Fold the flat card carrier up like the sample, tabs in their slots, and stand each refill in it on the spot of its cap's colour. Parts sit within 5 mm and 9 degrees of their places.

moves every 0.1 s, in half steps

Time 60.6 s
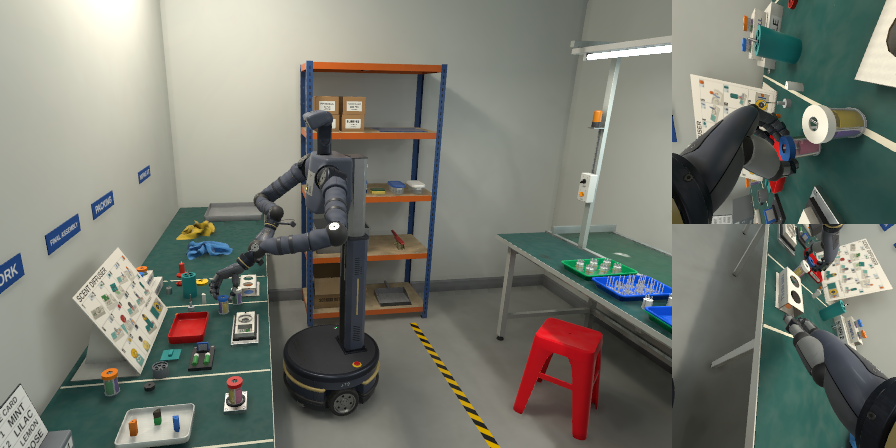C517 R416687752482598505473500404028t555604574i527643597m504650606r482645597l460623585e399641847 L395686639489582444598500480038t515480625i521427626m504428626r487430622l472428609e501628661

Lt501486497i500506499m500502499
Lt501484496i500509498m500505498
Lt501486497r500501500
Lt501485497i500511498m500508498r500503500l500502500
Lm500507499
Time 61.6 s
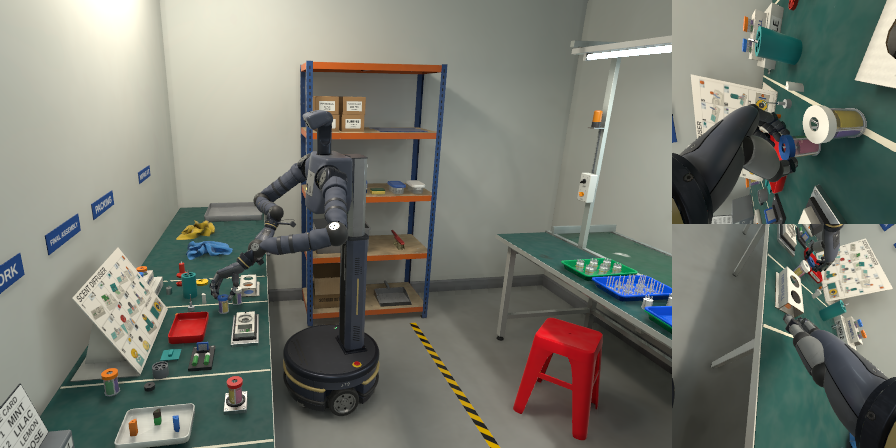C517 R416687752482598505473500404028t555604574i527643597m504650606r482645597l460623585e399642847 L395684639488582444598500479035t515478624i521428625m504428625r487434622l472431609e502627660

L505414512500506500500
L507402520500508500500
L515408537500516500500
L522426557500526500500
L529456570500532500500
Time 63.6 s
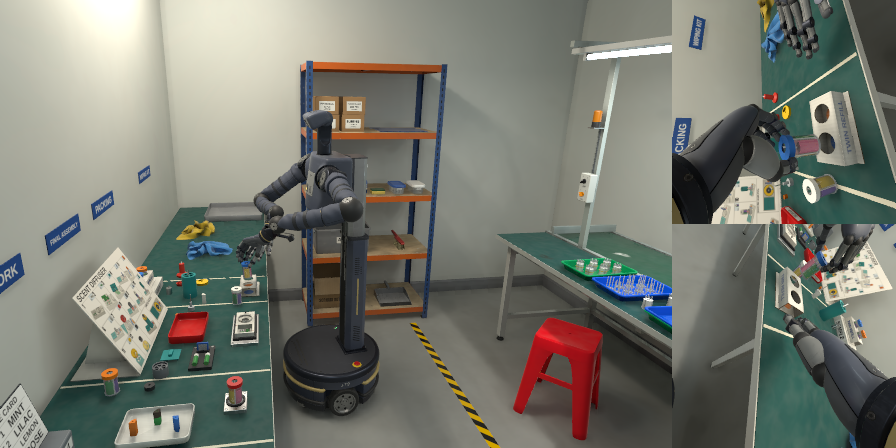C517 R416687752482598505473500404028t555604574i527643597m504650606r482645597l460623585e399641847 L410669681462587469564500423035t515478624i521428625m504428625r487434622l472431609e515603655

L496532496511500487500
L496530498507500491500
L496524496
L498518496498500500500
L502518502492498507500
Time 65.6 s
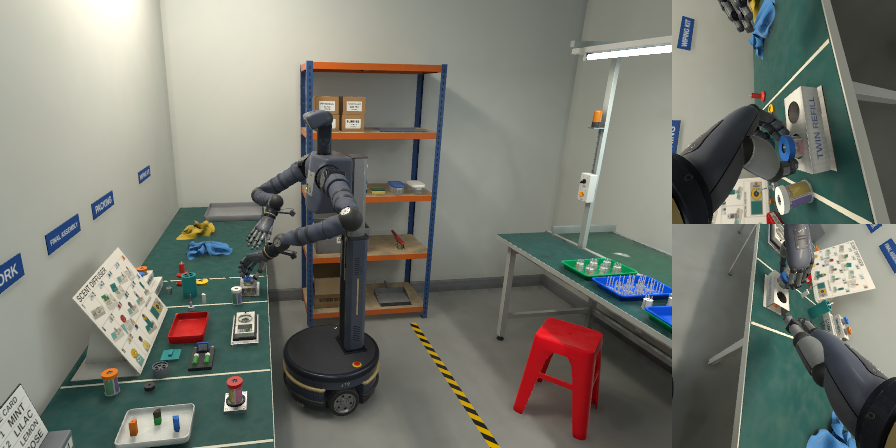C517 R413673760481598506470500405028t555604574i527643597m504650606r482645597l460623585e394634853 L411685682456583465564501423039t515480624i521426626m504426626r487432622l472430609e515612657

R458458581511526509500 L500494502t500508500i500493500m500493500r500489500l500488500
R450472588511532509500 L500484502t500515500i500486500m500486500r500482500l500483500
R446478588511534509500 L502472502t500516500i500485500m500485500r500484501l500483499
R446480588513534511500e500470556 L506450506r500486500
R448480588513532511500e504466554 L513430509
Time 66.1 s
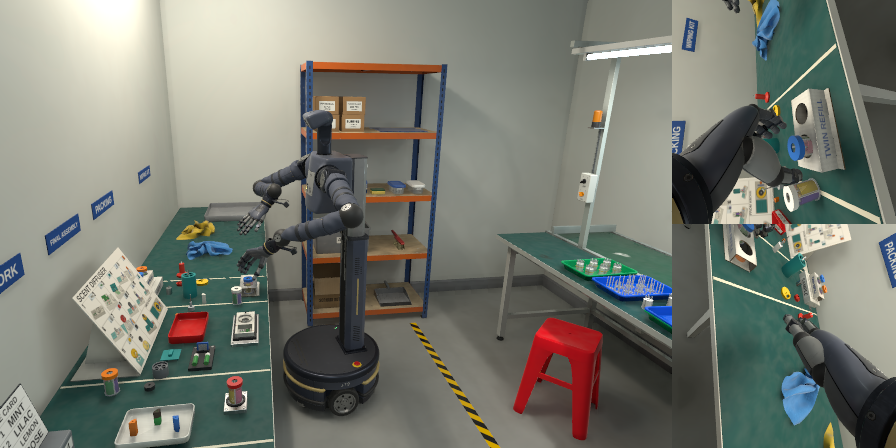C517 R400664784477595521444504417028t555604574i527643596m504650606r482645597l460623585e394627869 L412678682456583465563501423073t515497625i521409626m504409626r487411623l472408608e516607656

R448480588513532511500e508470558 L521414516l500498499
R446480588511534511500e512470557 L530408524
R446480588511534511500 L540410529
R446482588511534511500 L547416533
R446482588511534511500 L544430529
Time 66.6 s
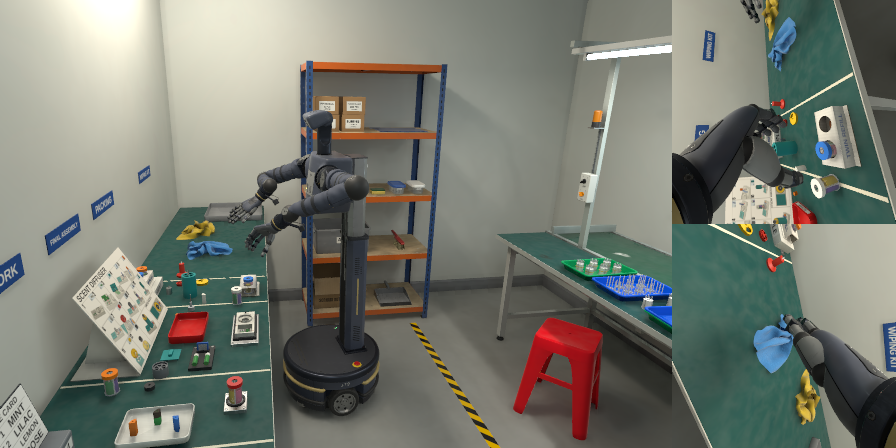C517 R385658809477590538420505440028t555604574i527643596m504650606r482645597l460623585e399618885 L421654689456583465563500423076t515499624i521408626m504408626r487408622l473409609e521578657

R446480588513532511500 L534448522
R446480588513532509500 L519472511
R448480584511532509500e523468542
R455484571509528509500e518472533
R466488555507522508500
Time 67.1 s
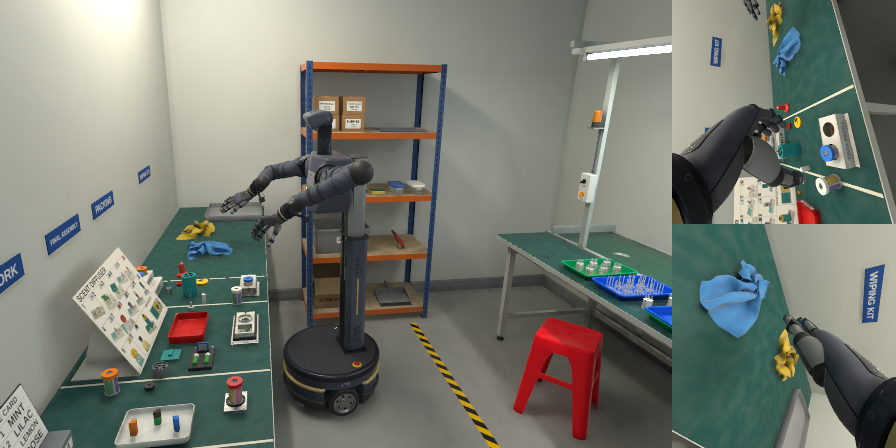C517 R371653833483583552406501467028t555604574i527643596m504650606r482645597l460623585e405611897 L426647692456583465564501423076t515499624i521408626m504408626r487407622l473409609e524568660

R480494530504512504500
R495496508502502502500
hold
hold
R500502500
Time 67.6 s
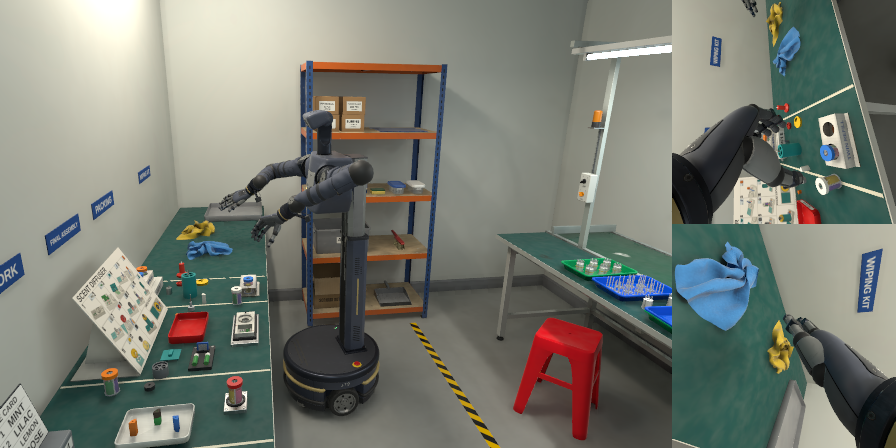C517 R369652837484582555404500472028t555604574i527643596m504650606r482645597l460623585e406610898 L426647692456583465563500423076t515499624i521408626m504408626r487407622l473409609e524568660

B500500503
B501500507
B501500513
B501500518
B502500523
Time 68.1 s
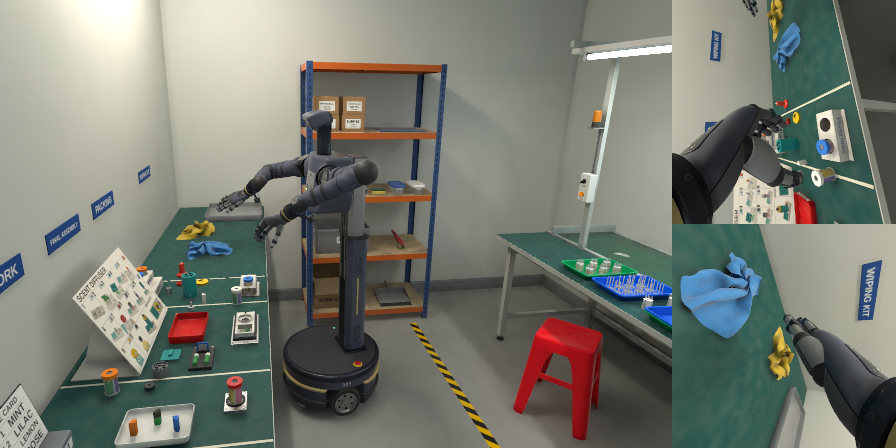C517 R367652833482582554405500468028t555604574i527643596m504650606r482645597l460623585e402610895 L429647689458583463566500425076t515499624i521408626m504408626r487407622l473409609e528568661

B502500528
R500500498 B502500532
L502500500 B503500537
B504500541
B504500546
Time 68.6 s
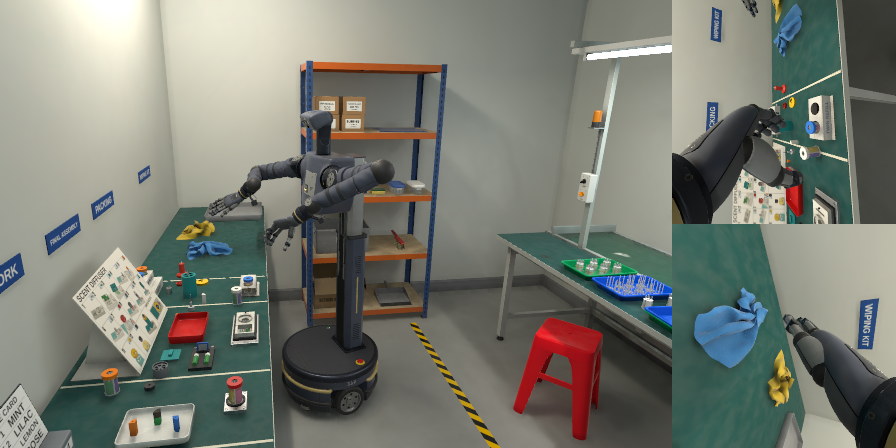C517 R361652812474582551411500455028t555604574i527643596m504650606r482645597l460623585e388610881 L444647680464583457577500436076t515499624i521408626m504408626r487407622l473409609e544567666

B504500550
R500498498 B504500554
L502498500500498500500 B504500558
B505500562
B505500565
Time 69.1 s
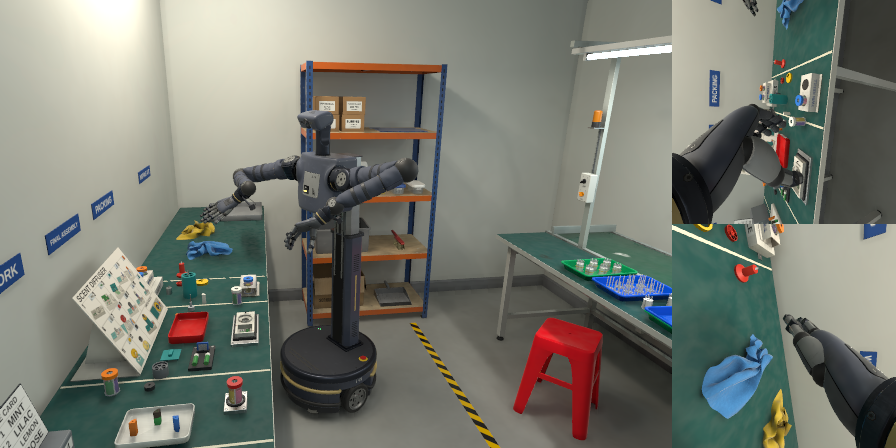C517 R358652780464582544423500436028t555604574i527643596m504650606r482645597l460623585e370610854 L468647670474583450589501455076t515499624i521408626m504408626r487407622l473409609e568568678

B505500568
B506500571
L502500500 B506500574
B506501576
B506501579
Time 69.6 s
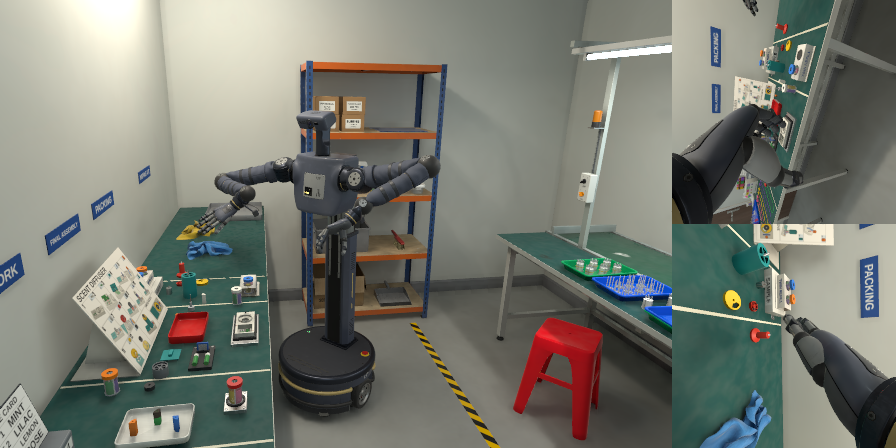C517 R365652740453582532444500417028t555604574i527643596m504650606r482645597l460623585e355610816 L501647665489583445598500482076t515499624i521408626m504408626r487407622l473409609e594567700

B506501580
B506501582
B507501583
B507501584
B507501584
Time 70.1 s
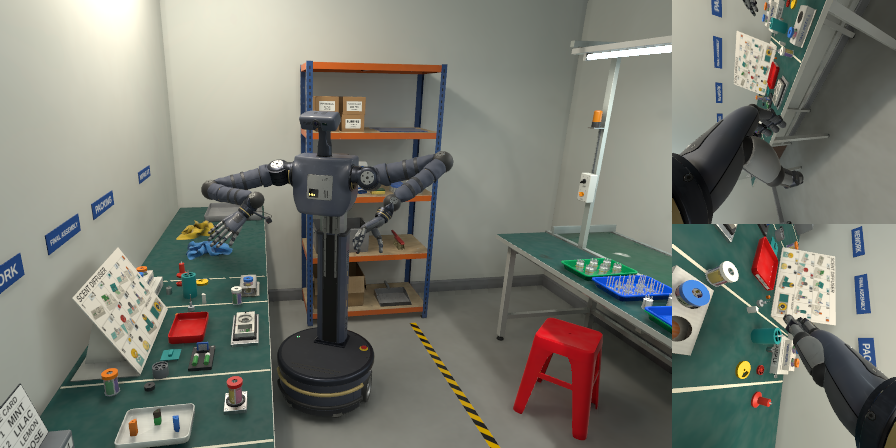C517 R385652700445582516473500404028t555604574i527643596m504650606r482645597l460623585e352610768 L538647671507583444599500514076t515499624i521408626m504408626r487407622l473409609e616567734

B507501585
B506501585
B506501584
B507501583
B507501583
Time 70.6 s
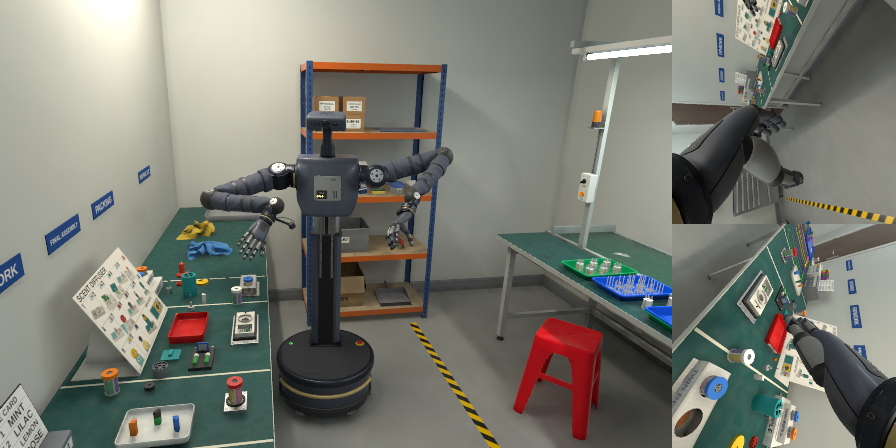C517 R418652667443582497505500400028t555604574i527643596m504650606r482645597l460623585e365610721 L573647689525583450589501545076t515499624i521408626m504408626r487407622l473409609e625567773

B506501582
B506501580
B506501578
B506501576
B505501574
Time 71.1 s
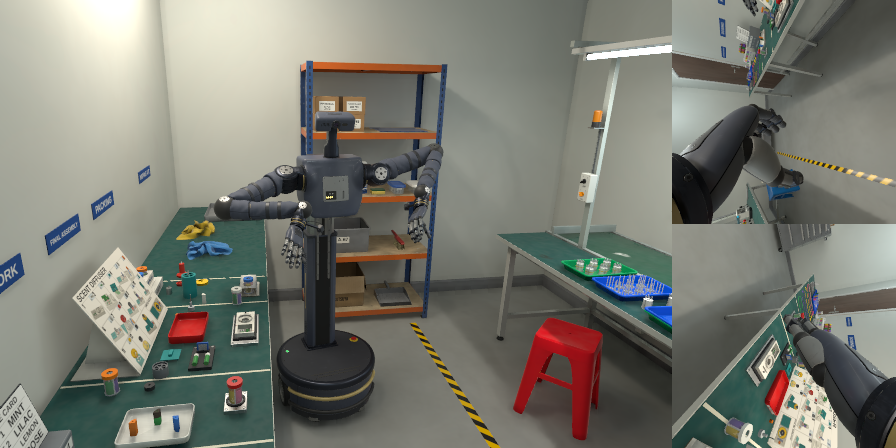C517 R457652647446582480535500406028t555604574i527643596m504650606r482645597l460623585e390610683 L598647715539583459572501570076t515499624i521408626m504408626r487407622l473409609e622567812

B505501571
B505501568
B505501565
B505501562
B504501558
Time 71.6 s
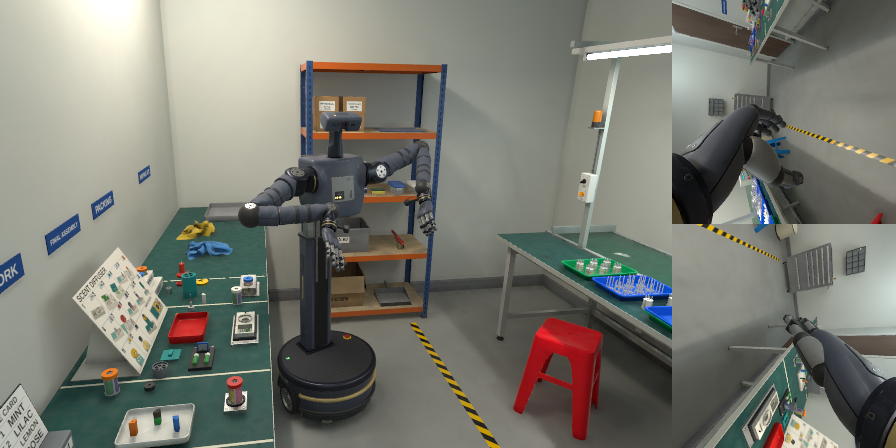C517 R489652641452582468556500417028t555604574i527643596m504650606r482645597l460623585e420610657 L611647739547583469554501584076t515499624i521408626m504408626r487407622l473409609e611567842

B504501554
L498500500 B504501551
B503501547
L500500498 B503501541
R498500500 B503501537
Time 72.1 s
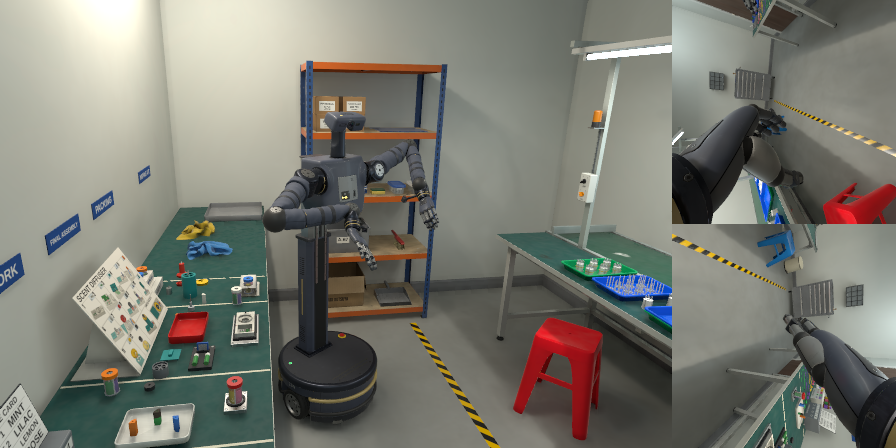C517 R519652641460582459572500430028t555604574i527643596m504650606r482645597l460623585e445610644 L617647762552583480536501593076t515499624i521408626m504408626r487407622l473409609e598568862

B502501533
B501501528
R498500500 B501501523
B501501519
B501501514
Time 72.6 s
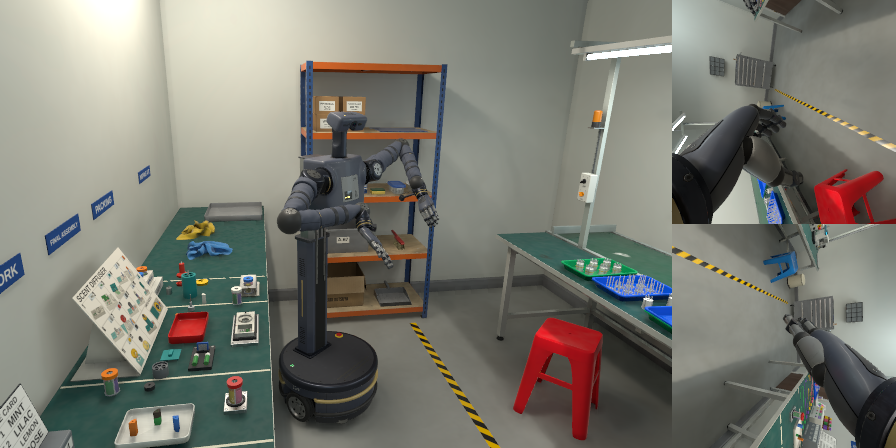C517 R531652644464582455578500437028t555604574i527643596m504650606r482645597l460623585e459610640 L618647773554583485527501596076t515499624i521408626m504408626r487407622l473409609e589568871

R498500498 L500500498500502500500 B501501508
hold
B502501498
B507501493
B512501487
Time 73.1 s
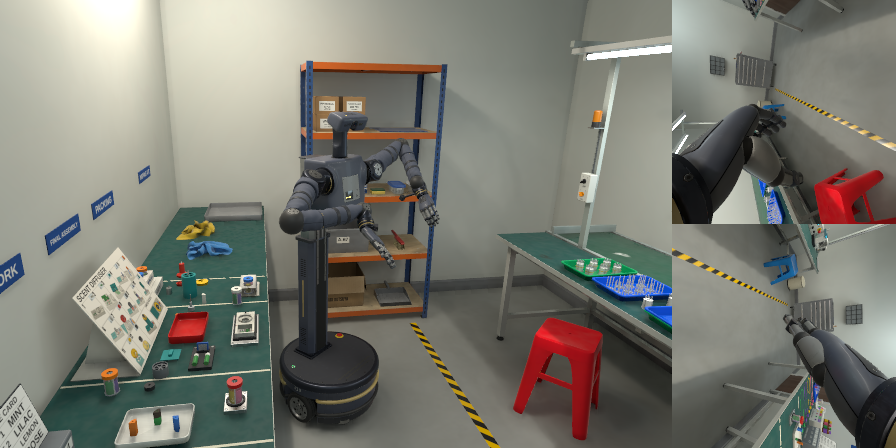C517 R533652643464582455578500438028t555604574i527643596m504650606r482645597l460623585e462610638 L620647773554583484527501596076t515499624i521408626m504408626r487407622l473409609e589568871

B517500479
L504502496 B523500472
R500502498 B528500467
B532499461
B536498454
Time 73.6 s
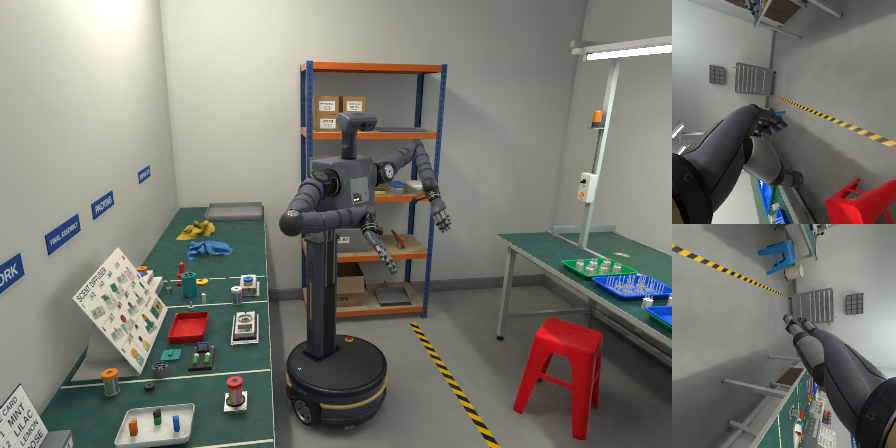C517 R533652631460582459572500431028t555604574i527643596m504650606r482645597l460623585e462610633 L631647752552583480535501594076t515499624i521408626m504408626r487407622l473409609e607568856

L500500496 B541498451
B545497449
R500502496 B549496445
B553496443
R498500498500502500500 B556496443
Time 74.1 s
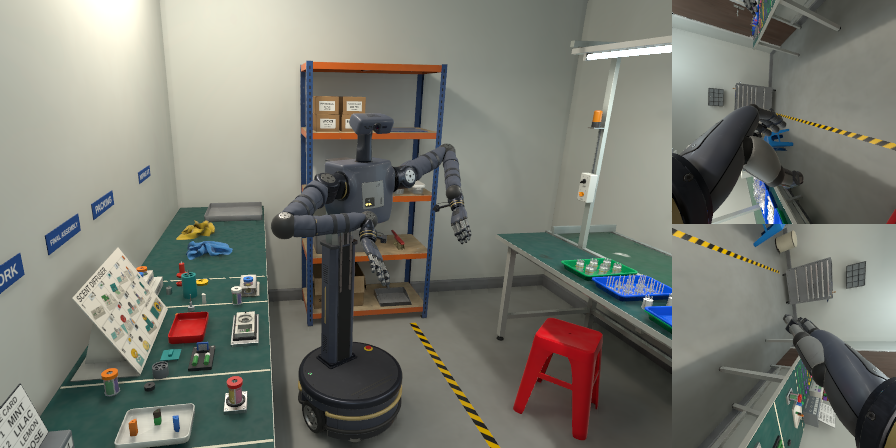C517 R526652608453582467558500419028t555604574i527643596m504650606r482645597l460623585e456610624 L644647709548583470552501585076t515499624i521408626m504408626r487407622l473409609e639568817

B559495441
B563495438
B566494438
B567494437
B569494437
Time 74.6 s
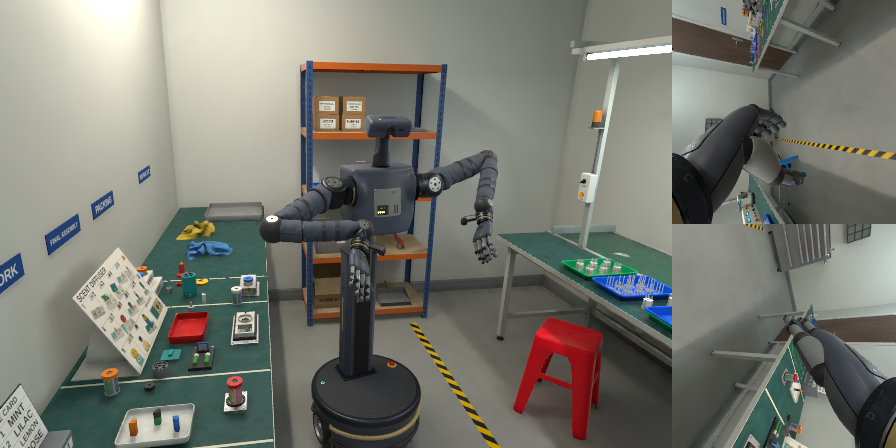C517 R510652581446582479536500407028t555604574i527643596m504650606r482645597l460623585e447610614 L650647650539583460571501570076t515499624i521408626m504408626r487407622l473409609e671568757

B571494438
B572494436
B572494435
B573494435
B573494435
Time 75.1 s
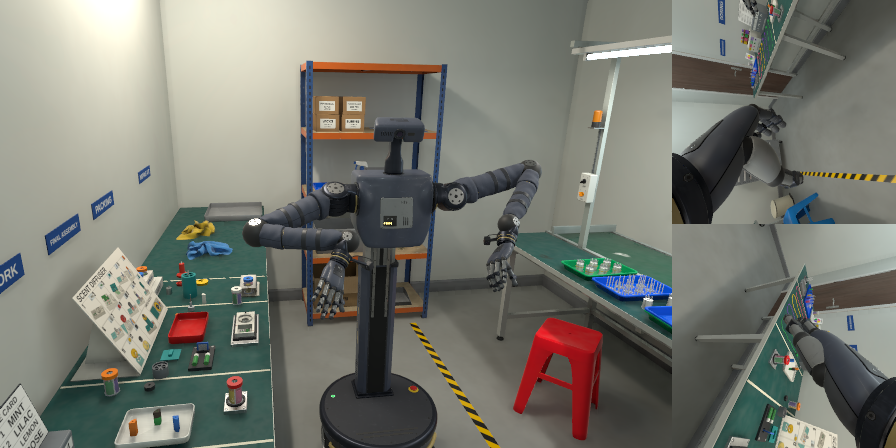C517 R487652555443582494510500401028t555604574i527643596m504650606r482645597l460623585e435610603 L641647585527583451587501549076t515499624i521408626m504408626r487407622l473409609e688568683

B573494435
B572494436
B572495437
B570495439
B568495439
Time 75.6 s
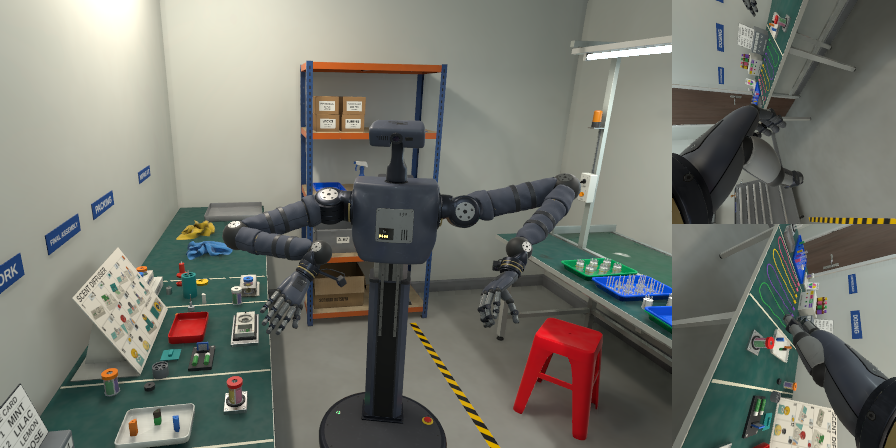C517 R459652536443582509484500401028t555604574i527643596m504650606r482645597l460623585e421610596 L614647525513583446597501525076t515499624i521408626m504408626r487407622l473409609e686568607

B566495441
R498500502 B565496445
B562496448
B559497450
B555497454
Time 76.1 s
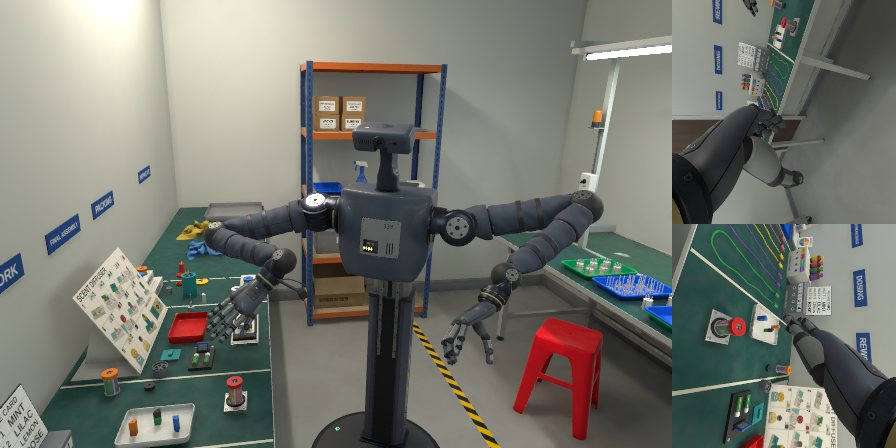C517 R430652526447582522462500408028t555604574i527643596m504650606r482645597l460623585e407610593 L579647480501583444600500502076t515499624i521408626m504408626r487407622l473409609e667568542

B552498457
B549498459
B545498462
B540499466
B536499472
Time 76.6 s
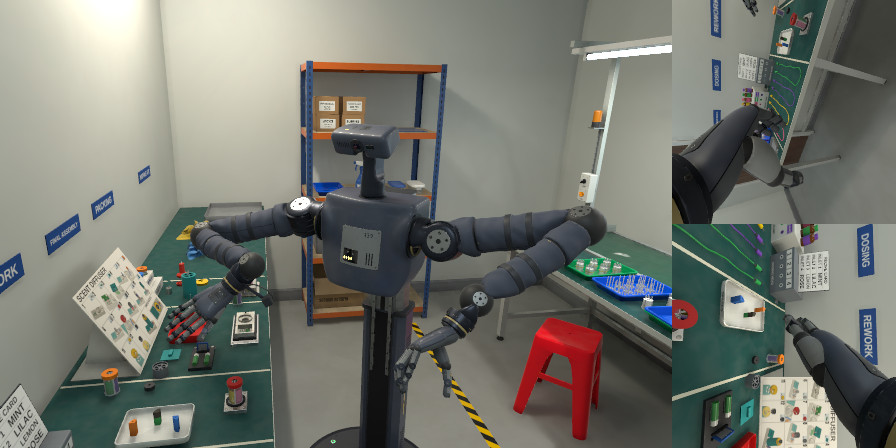C517 R408652523451582530447500415028t555604574i527643596m504650606r482645597l460623585e396610593 L548647453492583445599500485076t515499624i521408626m504408626r487407622l473409609e644568498

R502498502 L504498504 B532499475
B528500478
B523500483
R502498500500498500500 B518500486
B512500489
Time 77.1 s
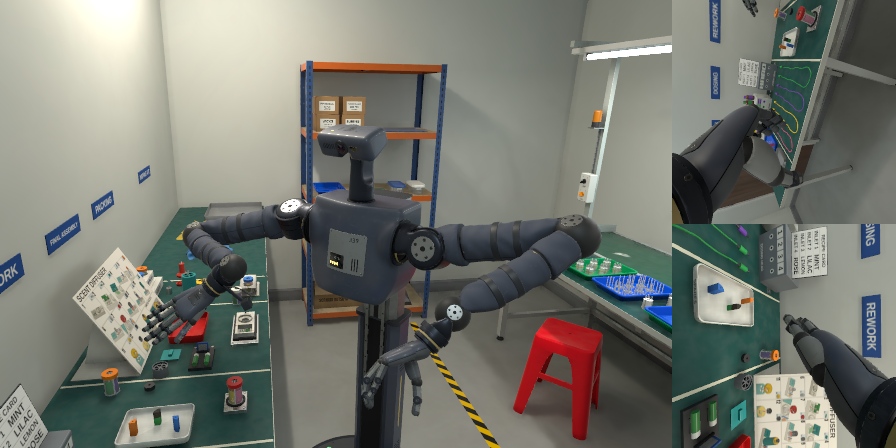C517 R397652521454582534441500419028t555604574i527643596m504650606r482645597l460623585e390610593 L531647441487583446597500477076t515499624i521408626m504408626r487407622l473409609e629568476

B507500494
hold
hold
hold
hold
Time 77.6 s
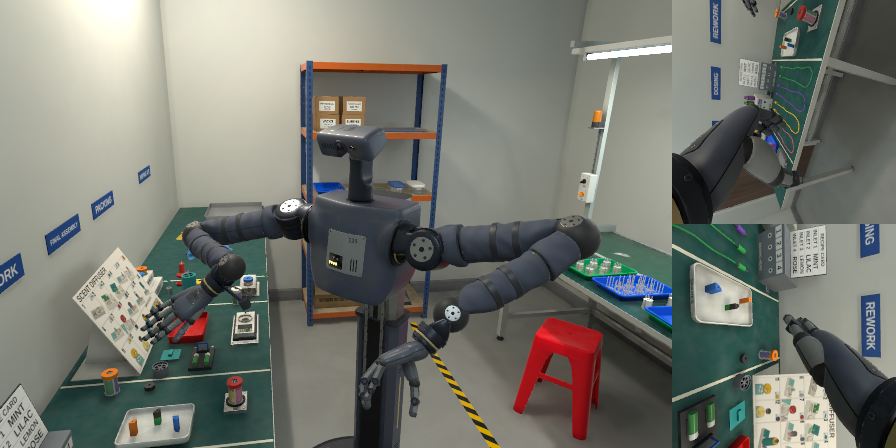C517 R397652521454582534441500419028t555604574i527643596m504650606r482645597l460623585e389610592 L530647440487583445597501477076t515499624i521408626m504408626r487407622l473409609e627568474

hold
hold
hold
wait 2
Rm500504495
Rt511492504i499495506m500501498
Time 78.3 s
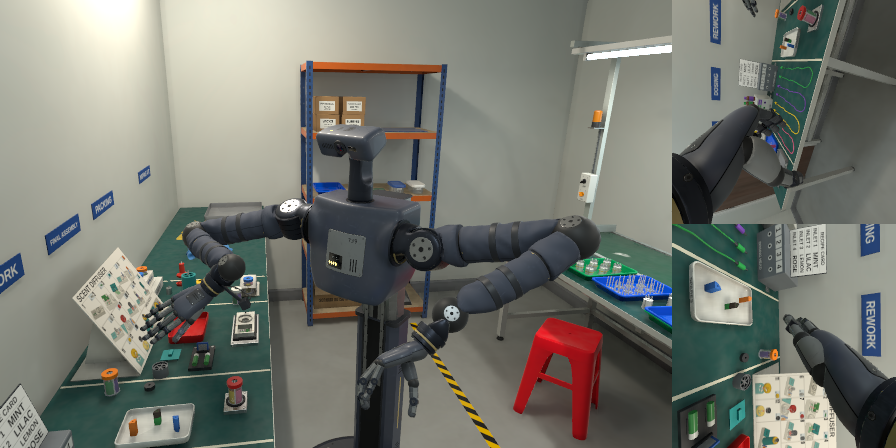C517 R397652522454582534441500419028t555604574i527643596m504650606r482645597l460623585e389610593 L529647440487583445597501477076t515499624i521408626m504408626r487407622l473409609e627568474

Rt523467520i497486514m500494505r501494506l501499502
Rt514437538i495471523m500474516r503482515l503496506
Rt480415545i496471520m500462516r504477518l507489512
Rt442414530i497480512r504478514l509488512
Rt449445513i499488506r503479510l508487511
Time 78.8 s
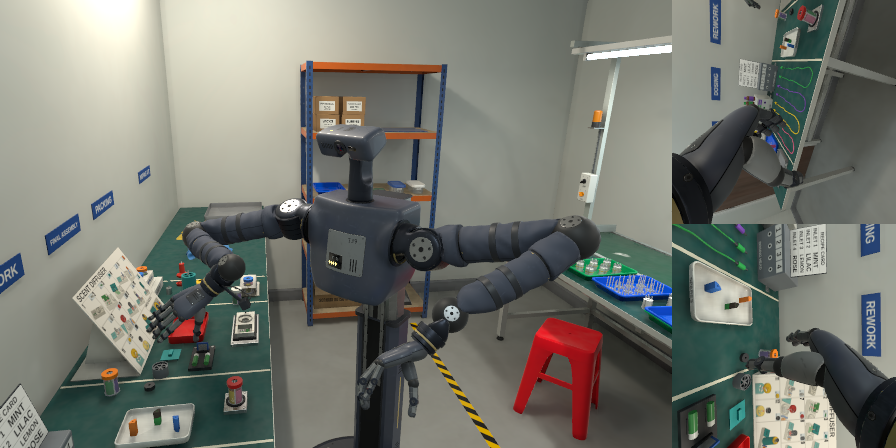C517 R397652522454582534441500419080t551518624i522612622m504613625r486622616l467613596e389610593 L529647440486583446597501477076t515499624i521408626m504408626r487407622l473409609e627568474

Rt466471499m500493500l505492506
Rt488489497r500491503l502495504
R496500500t493503499i500495501m500493500r500492501l501496503
R478502496t497508501i500489501m500487501r500486500l501491505
R455504491t498508501i500489501m500487501r500488500
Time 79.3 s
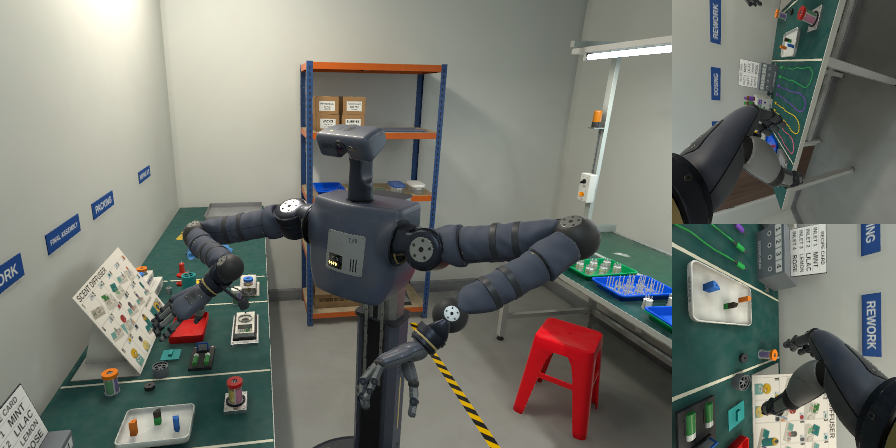C517 R394652521454582534441500420091t516495624i521600626m505601625r488601622l472601604e389609594 L530647440486583446597501477076t515499624i521408626m504408626r487407622l473409609e627568474

R435512489t499507500i500493499m499495500r500495500l501496502
R421520486i500499499m499497500r500497500l501497501
R415522484t500503501i500501500
R415522484t500508501i500497501m500495500l500498501
R415526484498502500500t501500500i500499500m500499500
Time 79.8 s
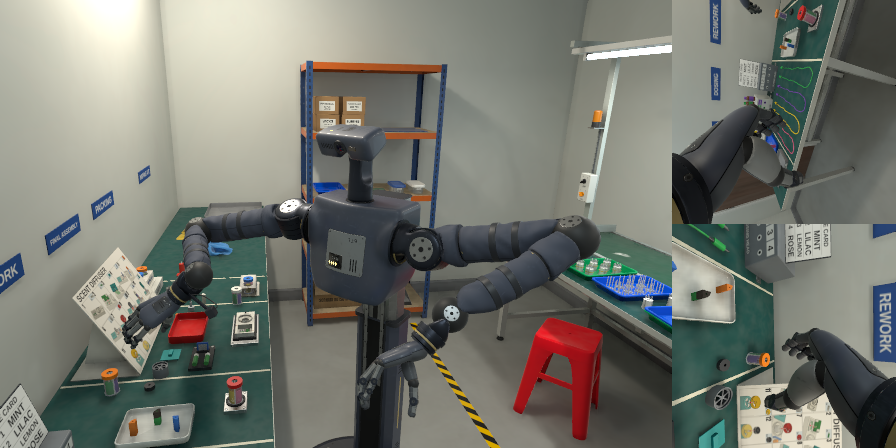C517 R373657517454582535440501420075t515503625i521593626m504592626r488594621l473595607e390608598 L529647440486583446597501477076t515499624i521408626m504408626r487407622l473409609e627568474

R417530486t500499499
R423538486t500496499
R429546485
R441544488
R457536493e499506486
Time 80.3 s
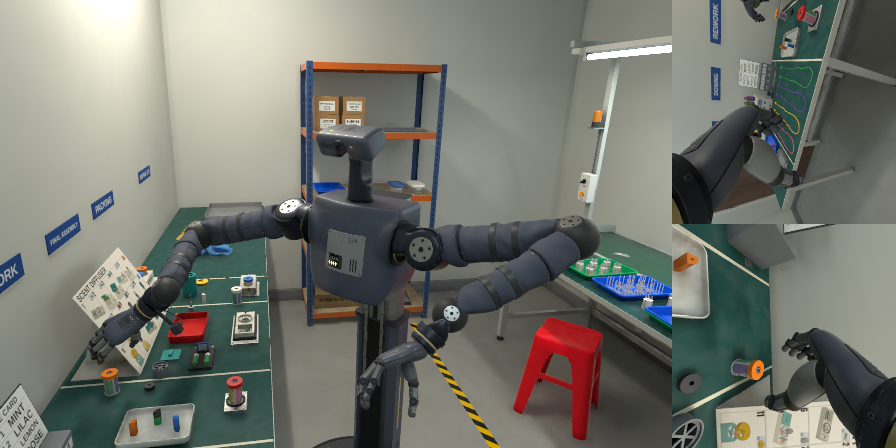C517 R353667514455582535440501420076t515501624i521592625m504592626r488593621l472594607e390610596 L529647440487583445597501477076t515499624i521408626m504408626r487407622l473409609e627568474

R480522495
hold
R502500500
hold
R498504502t500505500i500496500m500496500r500495500l500496501
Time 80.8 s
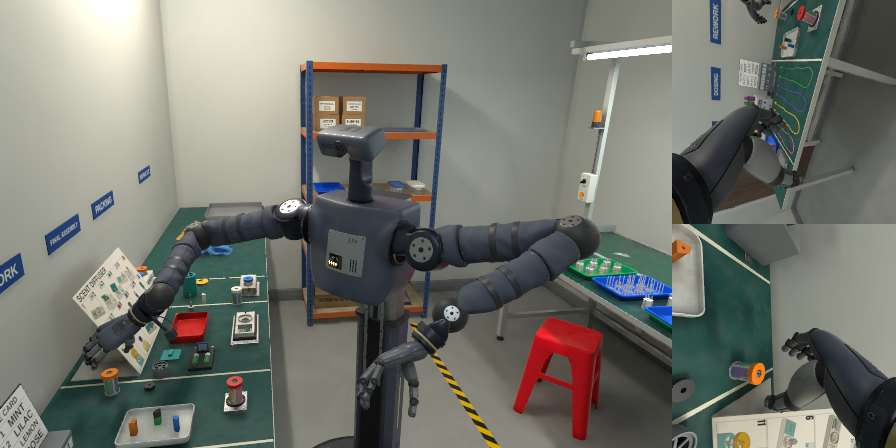C517 R350670513454582534440500420076t515501624i521592625m504592626r488593621l472594607e390611595 L529647440486583445597501477076t515499624i521408626m504408626r487407622l473409609e627568474

R492526507t500506500i500490500m500490500r500494500l500496502
R489548511t500506500i500495500m500495500r500494500l500492501
R489556511t500505500i500496500m500495500r500494500
R489550509t500501500m500499500r500495500
R491542509t500506500i500496500m500497499
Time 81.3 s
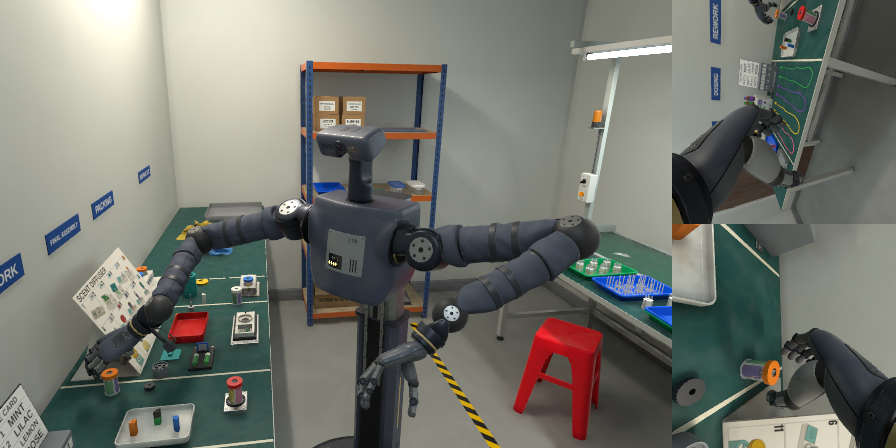C517 R347681516455582535440500420061t515509624i521584626m504584626r488584621l472585609e391614595 L529647440487583446597501477076t515499624i521408626m504408626r487407622l473409609e627568474

R494534506t500503500i500498500m500498500
R496518502t500506500i500497500m500498500
R498506500t499500500i500500499
R500500500t500499500i500501500
Ri500501500
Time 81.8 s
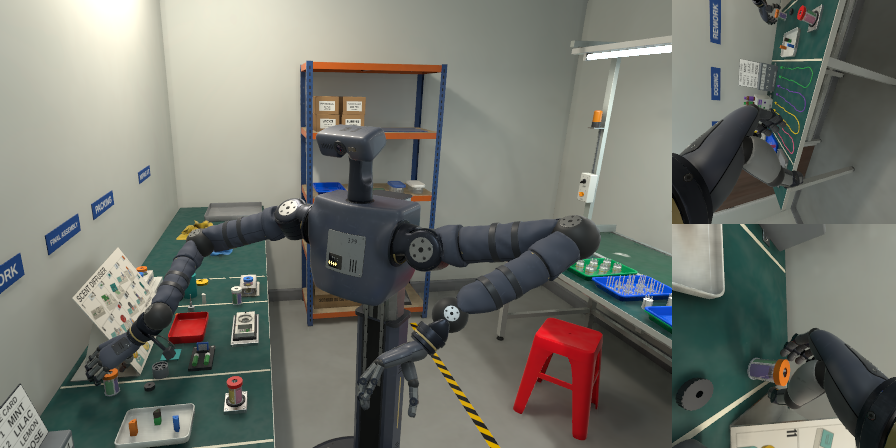C517 R346686516454582534440500420055t515512624i521582625m504582625r488583621l472585609e391616594 L529647440487583445597501477076t515499624i521408626m504408626r487407622l473409609e627568474

Rt500504500i500495500m500496500r500496500l500495500
Rt500512500i500488500m500488500r500488500l500487500
Rt500512500i500488500m500488500r500488500l500487500
Rt500501500i500499500m500499500r500494500l500495500
Rt500505499i500498499m500500499r500496500l500498500
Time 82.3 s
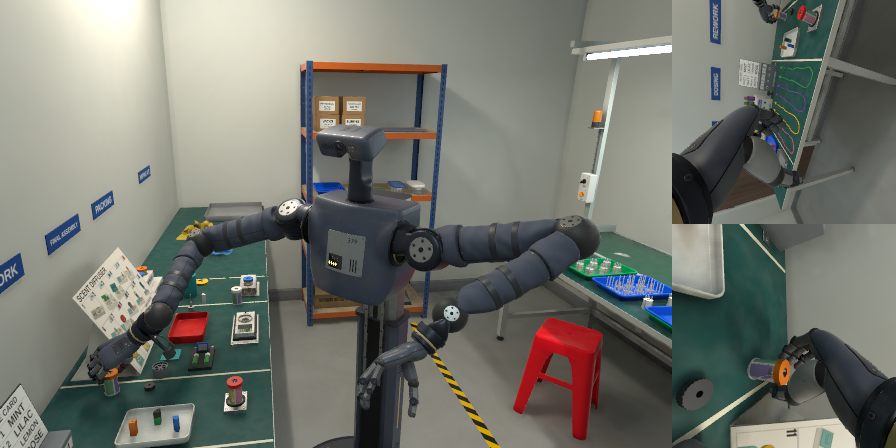C517 R346686517454582534440500420040t515519624i521574625m504574626r488572621l472573609e391616594 L529647440487583446597501477076t515499624i521408626m504408626r487407622l473409609e627568474

Rt501512498i500495499m500499499
Rt501518496i500491498m500495498r500497500l500498500
Rt501515497i499491499
Rt501514497i499490499m501493499r500498500l500497500
Ri499490498
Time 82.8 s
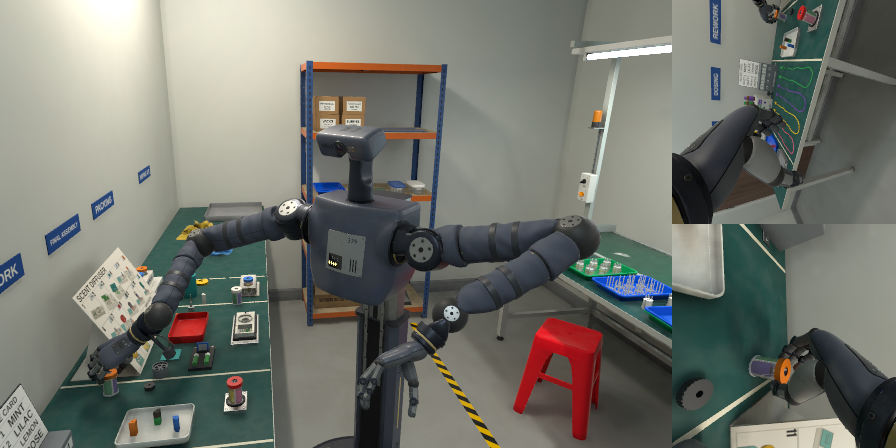C517 R346686517454582534440500420034t516523624i521572625m504573625r488568621l472570609e391616594 L529647440487583446597501477076t515499624i521408626m504408626r487407622l473409609e627568474

hold
R502496500
R506478500
R512456501
R525436506
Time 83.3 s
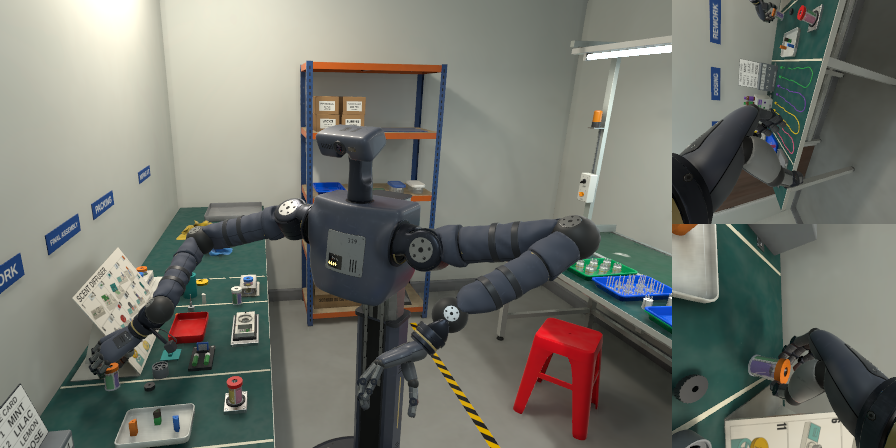C517 R348680517454582534440500420034t516523624i521572625m504573625r488567621l472569609e391614596 L529647440487583446597500477076t515499624i521408626m504408626r487407622l473409609e627568474

R539426513500502500500e496466524
R560432526e498466530
R575444539500504500500
R572456557502506500500
R560466574502508500500
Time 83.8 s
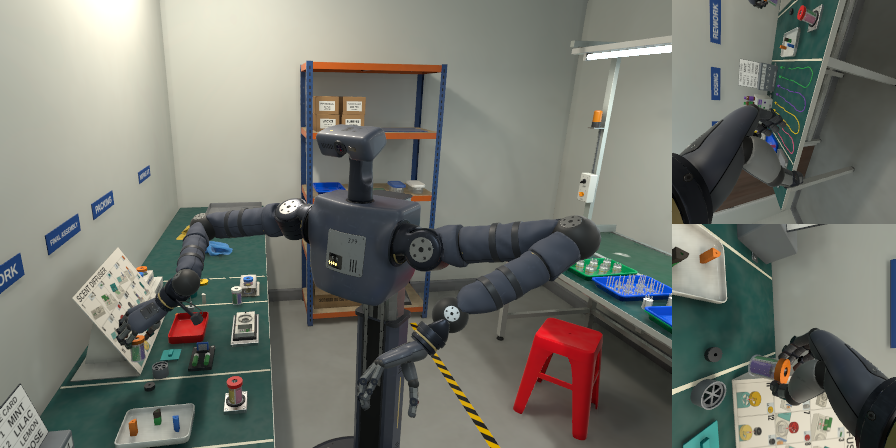C517 R366663527455582536437499422034t516523624i521572625m504573625r488567621l472569609e391606606 L529647440487583446597501477076t515499624i521408626m504408626r487407622l473409609e627568474

R537478590500510500500
R515490601500512498500
R500496606502512498500
R496498607502512500500t499515496
R494500605500512500500
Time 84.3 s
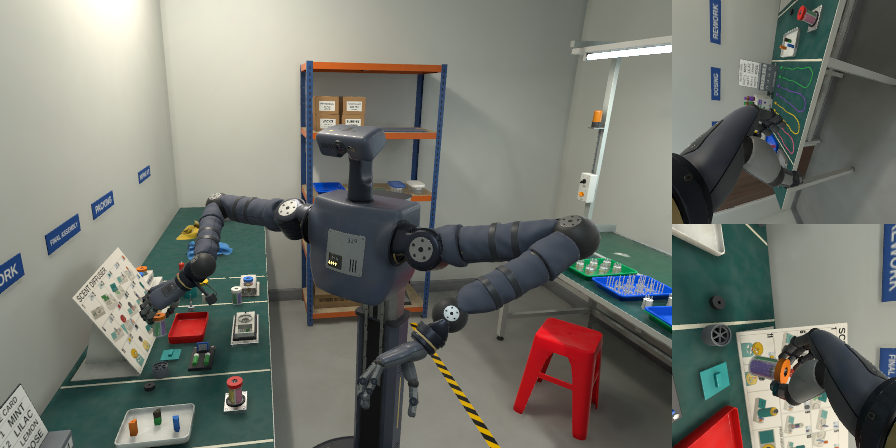C517 R369661556459582540429500429034t515523624i521572625m504573625r488567621l472569609e399593627 L529647440487583446597501477076t515499624i521408626m504408626r487407622l473409609e627568474

R494500605500512498500
R496500605500512498500
R498500606500510500500e560442556
R502500606502510500500
R506498604500512500500
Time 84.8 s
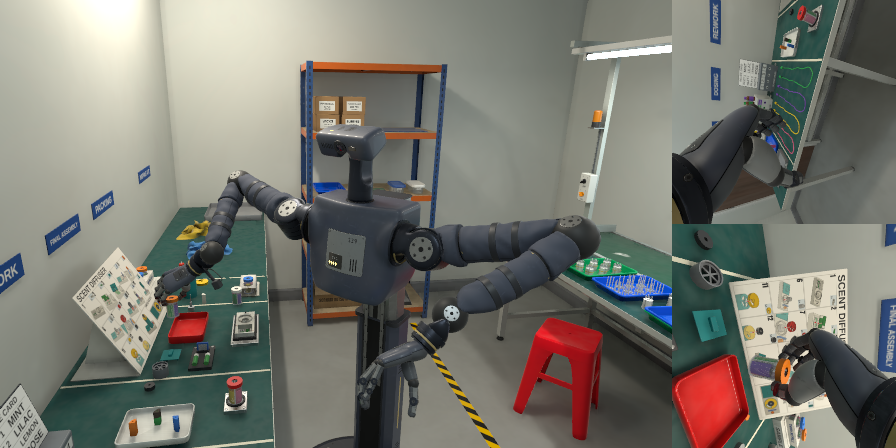C517 R368661585464582544422500437034t514523624i521572625m504573626r488567621l472569609e415576644 L529647440487583445597501477076t515499624i521408626m504408626r487407622l473409609e627568474

R510500604500512500500
R514500605500510500500t501515497m500494498
R520500605500510500500
R524500603500510500500e572464527
R527500600500510500500e574470525
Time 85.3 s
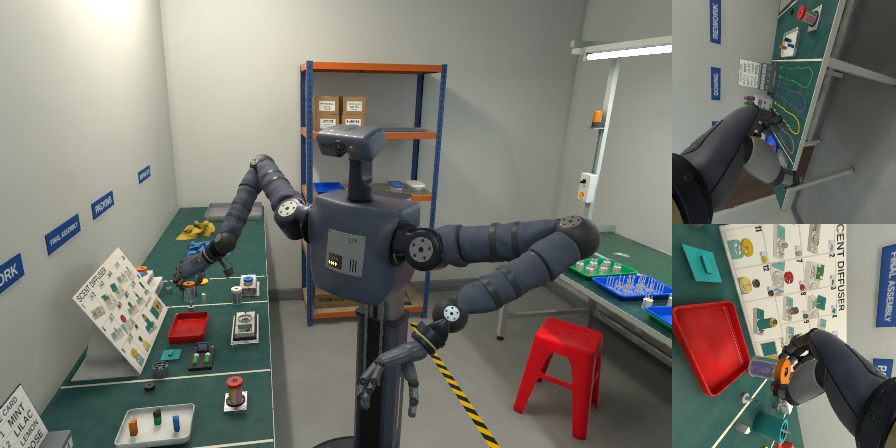C517 R374661614468582547417500445034t514523624i521572625m503573625r488567621l472569609e434563652 L529647440487583446597501477076t515499624i521408626m504408626r487407622l473409609e627568474

R529500600502510500500e574474523
R533500600502510500500
R535500600500510500500
R537500598500508498500
R537502600500508498500e562482503
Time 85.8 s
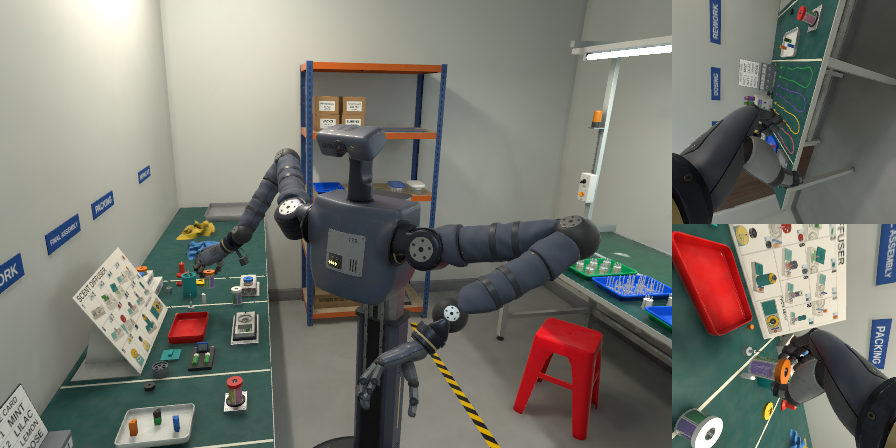C517 R384661642473582550412500452034t514523624i521572625m503573625r488567621l472569609e456558657 L529647440487583446597501477076t515499624i521408626m504408626r487407622l473409609e627568474

R537502600500510500500e542474493
R537500598500510500500e515464483
R537500598500508500500e492460479
R537500598502508500500e485468481
R537502598500510500500e489484489
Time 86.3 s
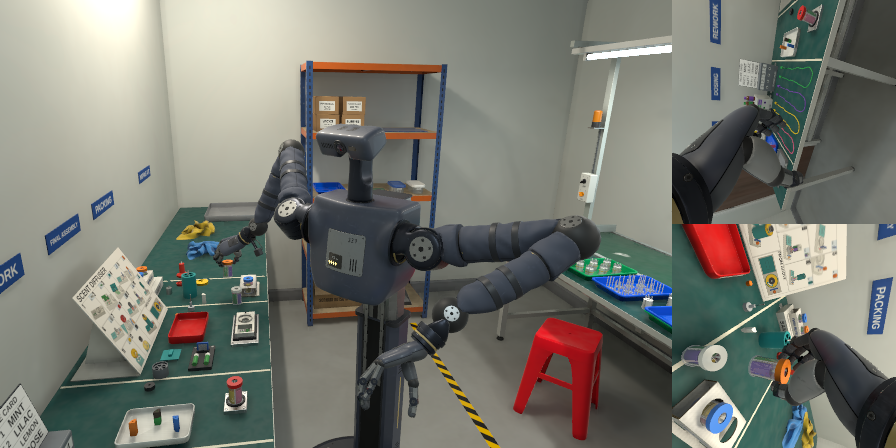C517 R395662669477582553408500460034t514523624i521572625m503573625r488567621l472569609e460549654 L529647440487583446597501477076t515499624i521408626m504408626r487407622l473409609e627568474

R537502598500510500500e498494496
R541506595500508500500e498504500
R545510591500508500500e486510503
R542512575500506500500e470510502
R532512554500504500500e462510499
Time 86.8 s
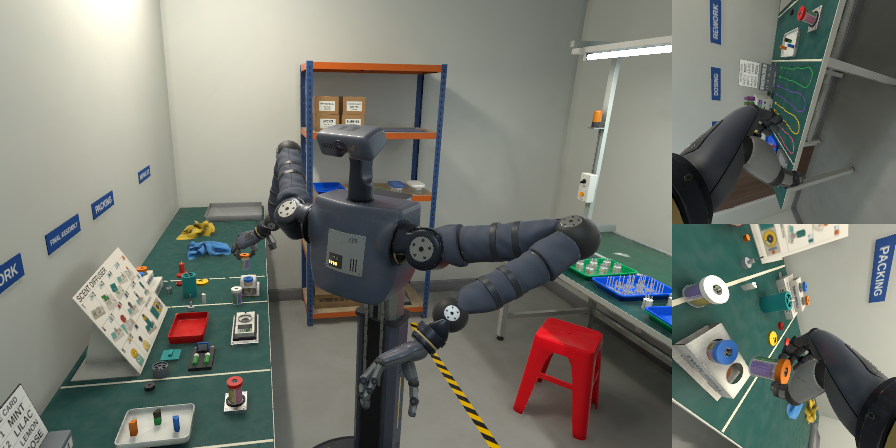C517 R407664693481582554406500466034t514523624i521572625m503573625r488567621l472569609e457550654 L530647440486583445597501477076t515499624i521408626m504408626r487407622l473409609e627568474

R518508529e474508498
hold
hold
Rt502515497
hold
